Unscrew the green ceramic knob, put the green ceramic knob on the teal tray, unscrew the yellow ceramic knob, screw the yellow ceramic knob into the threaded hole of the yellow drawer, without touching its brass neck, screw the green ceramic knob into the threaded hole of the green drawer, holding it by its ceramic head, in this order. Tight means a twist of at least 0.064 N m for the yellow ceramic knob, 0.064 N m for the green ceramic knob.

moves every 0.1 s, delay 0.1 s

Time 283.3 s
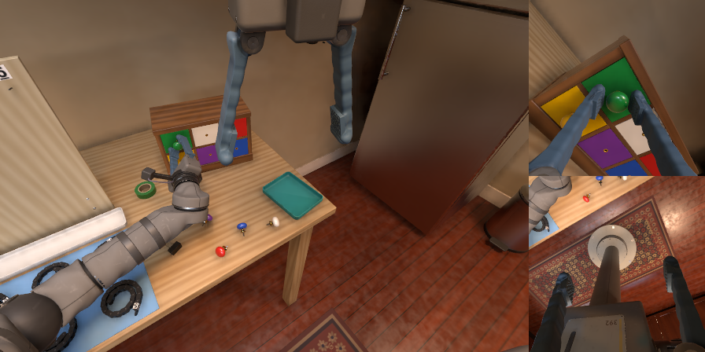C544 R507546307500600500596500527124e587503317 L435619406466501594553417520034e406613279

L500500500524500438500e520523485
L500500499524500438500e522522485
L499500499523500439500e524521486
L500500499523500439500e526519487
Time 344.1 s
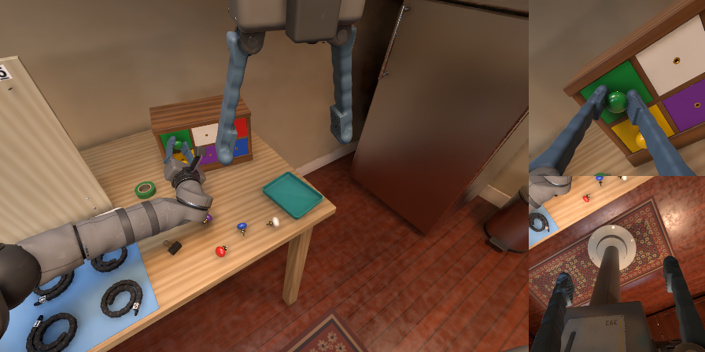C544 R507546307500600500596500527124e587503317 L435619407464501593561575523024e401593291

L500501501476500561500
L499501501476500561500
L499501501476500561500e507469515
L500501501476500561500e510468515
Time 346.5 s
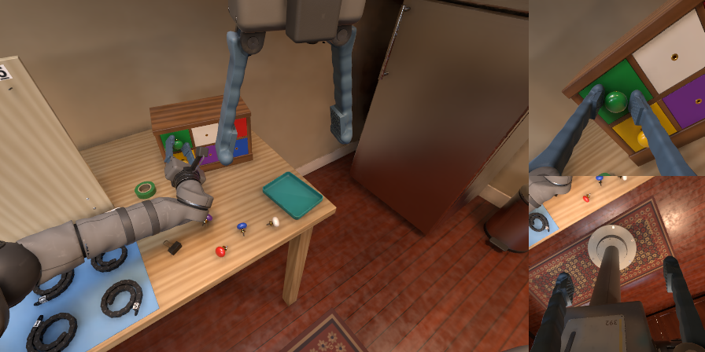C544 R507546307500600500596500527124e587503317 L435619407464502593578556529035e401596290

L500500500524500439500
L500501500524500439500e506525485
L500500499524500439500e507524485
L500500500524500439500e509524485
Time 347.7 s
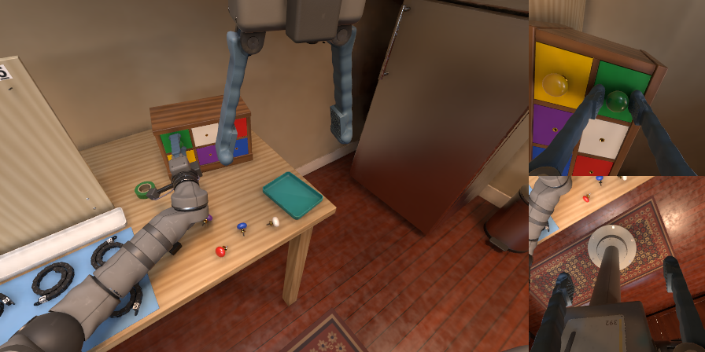C544 R507546307500600500596500527124e587503317 L435619407466500594469405489035e415623273

L500500499522500442500e526517488
L500500499516499460500e519511492
Le509505496
hold
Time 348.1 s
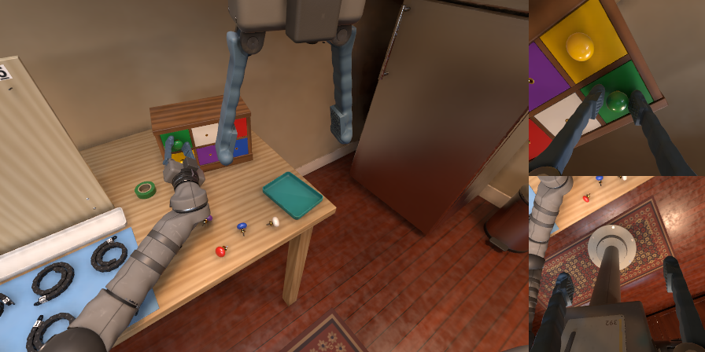C544 R507546307500600500596500527124e587503317 L435619407465499594426439472035e422627270

L500500500500500499480
hold
hold
hold
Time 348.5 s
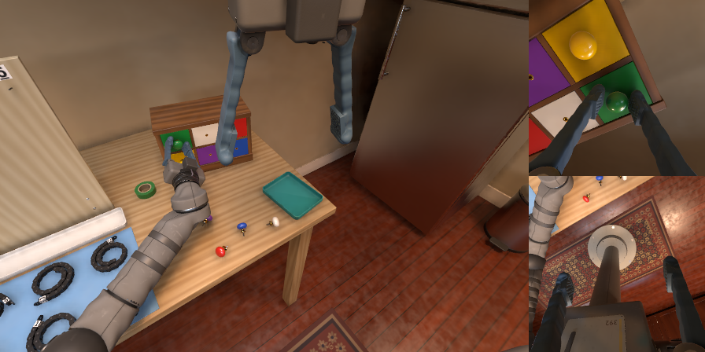C544 R507546307500600500596500527124e587503317 L435619407465499594425440472035e423627270

hold
hold
L500500501499500504500
L500500501493500521500
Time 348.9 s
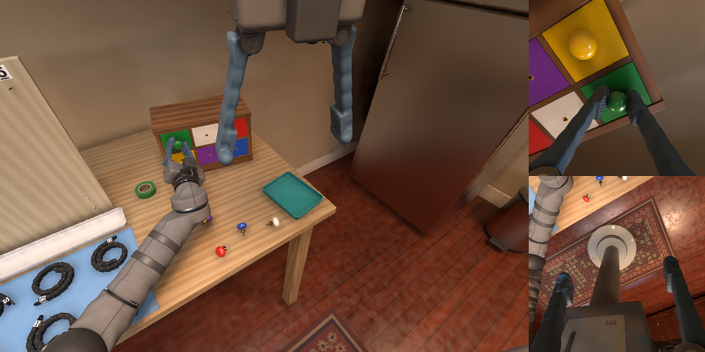C544 R507546307500600500596500527124e587503317 L435619407465499594426439472024e422627270

L500500501485500539500
L500500501480500552500
L500500501479501557500e475482513
L501500501478501558500e474479514
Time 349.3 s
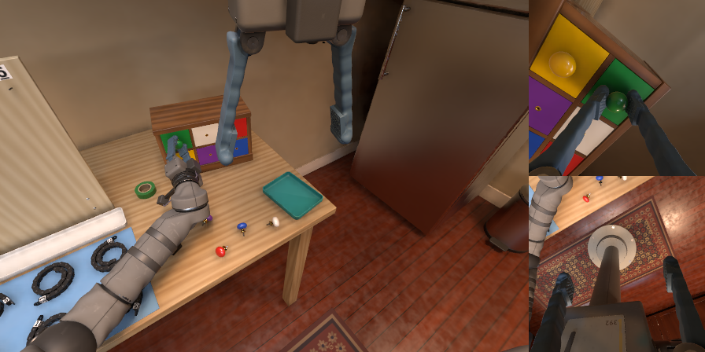C544 R507546307500600500596500527124e587503317 L434619407465500594463408486024e418624272

L501500501478501558500e476478515
L501501501478500558500e480478515
L501501501478500559500
L501501501478501558500
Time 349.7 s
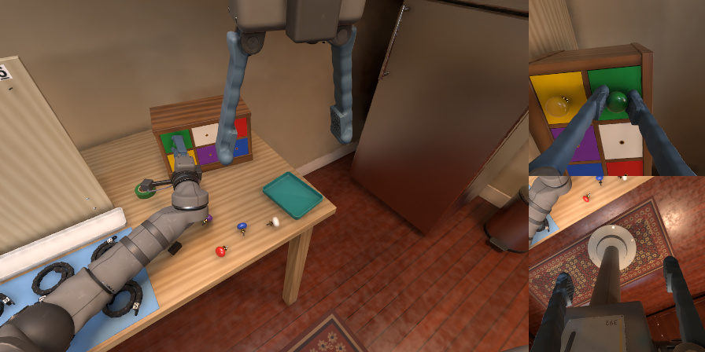C544 R507546307500600500596500526124e587503317 L434619407465501594542410516024e408615278

L501501501478501558500
L501501501478501558500
L500502501478500559500e488474516
L500502501478500558500
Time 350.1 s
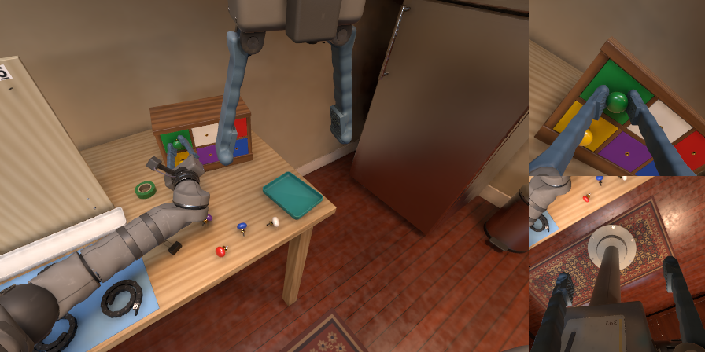C544 R507546307500600500596500526124e587503317 L435619407465501594588467534024e404607283

L500502501478500558500
L500502501477501558500
L500502501477500558500
L500502501477500558500e496472516
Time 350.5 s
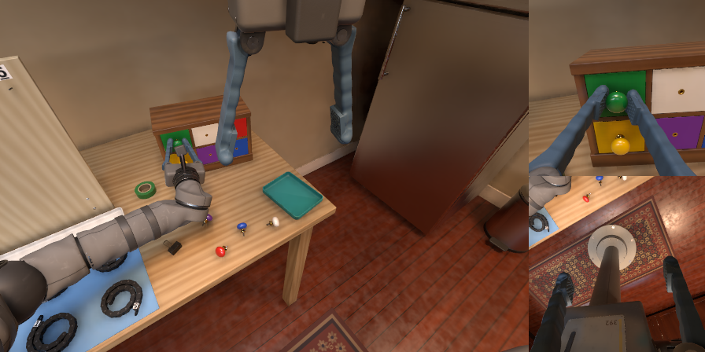C544 R507546307500600500596500527124e587503317 L435619407464501593588533534024e402601287

L499501501477500559500
L500501501477500560500
L500500501478500557500
L500500501482500547500
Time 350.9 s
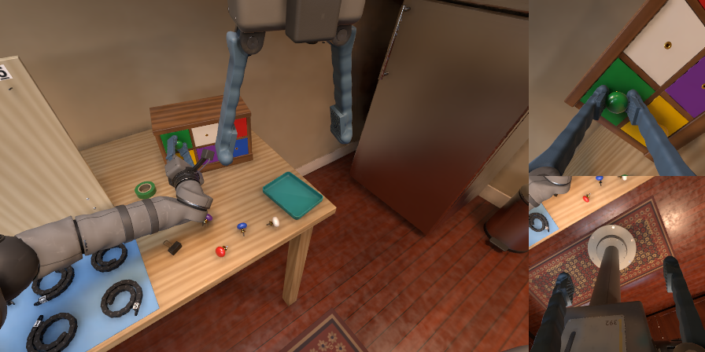C544 R507546307500600500596500527124e587503317 L434619407464500593534593514023e401589294

L500501501486500533500
L500501501491500521490
L499501501495499512500
L499501501497499507500
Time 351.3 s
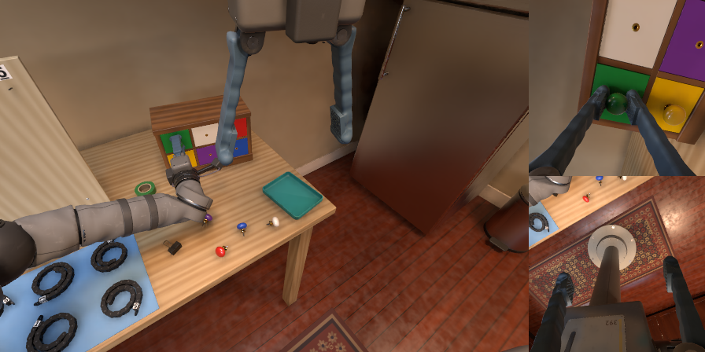C544 R507546307500600500596500527124e587503317 L434619408464500593504600501022e401585296

L499501501498499505500
hold
hold
hold
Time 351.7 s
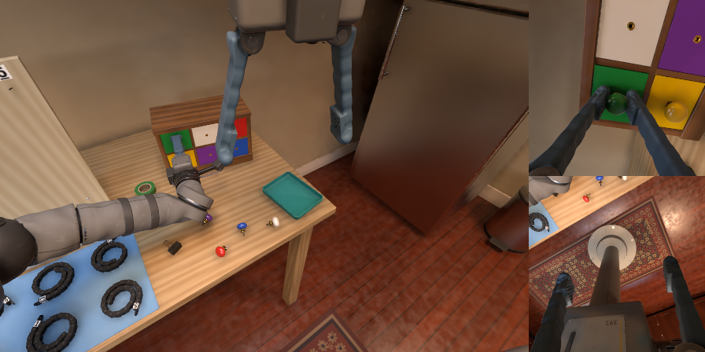C544 R507546307500600500596500527124e587503317 L434619408464500593500600500021e402585296

L499501500500500501521
hold
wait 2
L500500501
hold
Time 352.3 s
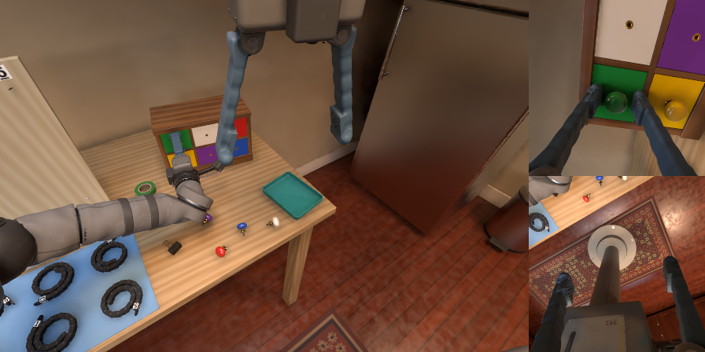C544 R507546307500600500596500527124e587503317 L434619408464500593500600500042e402585296

hold
hold
L500499500508500479500e498506496
L501499499516500458500e497516491
L501500498521500443500e497525486
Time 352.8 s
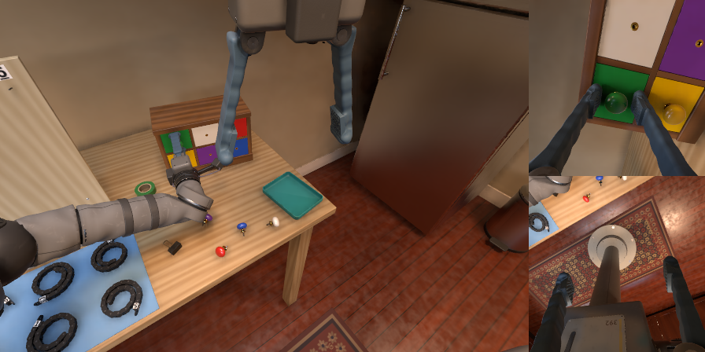C544 R507546307500600500596500526124e587503317 L434619408464500593522597508042e401587295

L501501497523500440500e497528484
L500500497523500440500
L500500497522500444507
L502500494516500461500
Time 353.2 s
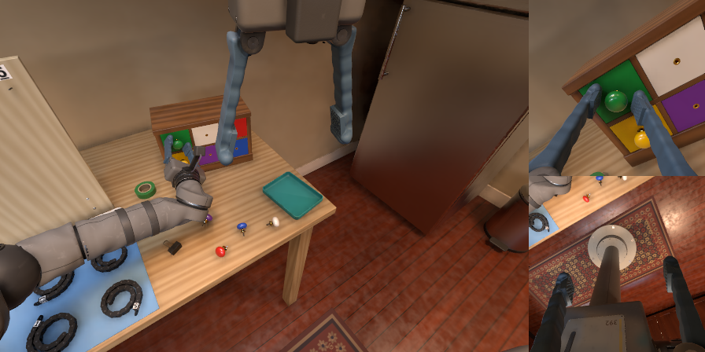C544 R507546307500600500596500527124e587503317 L435619407464502593581551530042e401597289

L504500490508500481500
L507498482
L509497475501500499540
L510496471500500496540
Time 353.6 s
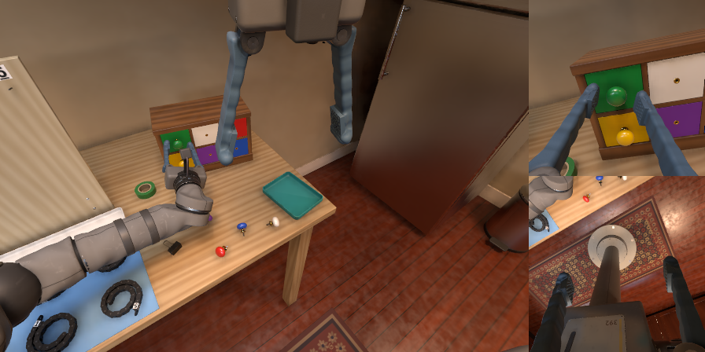C544 R507546307500600500596500527124e587503317 L437619401465501593588534533067e399602285

L511495470499499492500
L511492472499499487500e495510489
L510490473499498483500
L509489474498498480500
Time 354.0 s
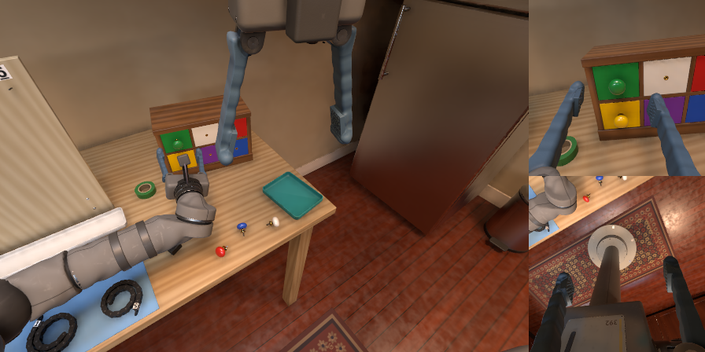C544 R507546307500600500596500527124e587503317 L440617392464507593591524533089e397605281

L510489476498498480500
L508491480498498484500
L506494486499499489500
L503496493500499494500
